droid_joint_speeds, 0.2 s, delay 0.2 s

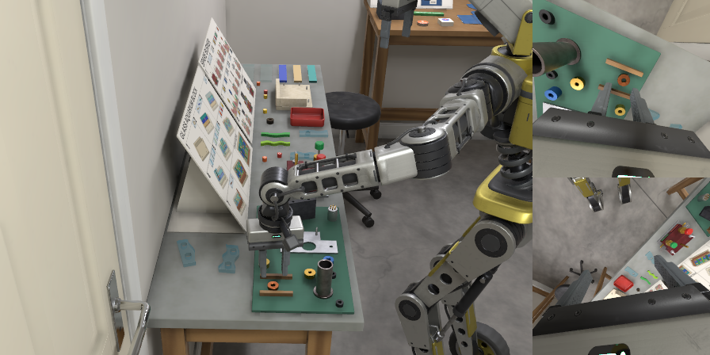R joints 132 7 -91 84 -49 97 -101, 339 36 363, 0 0 -100, 0 100 0, 110. L joints 69 101 -89 68 102 -74 -79, 232 690 51, 0 -1 -100, 70 72 0, 34. Torso joints 418. Camera -366 1484 889, 53 -67 -52, -78 -62 1

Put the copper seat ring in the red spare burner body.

[0.00, 0.00, 0.00, 0.00, 0.00, 0.00, 0.00, 0.00, 0.00, -0.01, -0.01, -0.02, 0.01, 0.00, -0.01, 0.69, 0.000]
